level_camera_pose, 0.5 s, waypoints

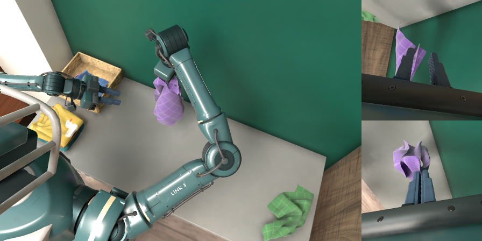R 7 723 558, 1 96 27, 53 -24 81, 2. L -186 888 574, 86 50 11, -13 0 99, 27. Base. Camera 1911, 4 88 48, 100 -5 0
R502681389501596527553476581002 L454722394586550511487500599027 B500500500

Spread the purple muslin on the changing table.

R502681389501596527553476581001 L474722396593534513486500599024
